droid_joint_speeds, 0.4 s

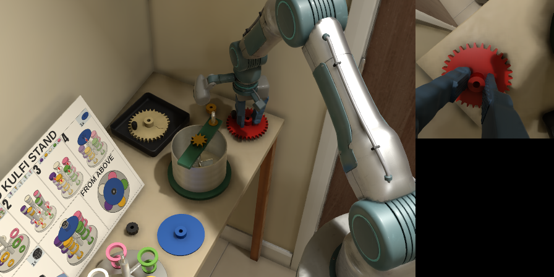R joints 27 57 90 0 33 11, 571 -276 29, 1 0 -100, 62 79 0, 25. Torso joints 256. Camera -70 607 1234, 43 -49 -76, -75 -66 0

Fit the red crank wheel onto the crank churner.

[-0.06, -0.34, 0.15, 0.00, 0.20, 0.06, 1.00, 0.000]
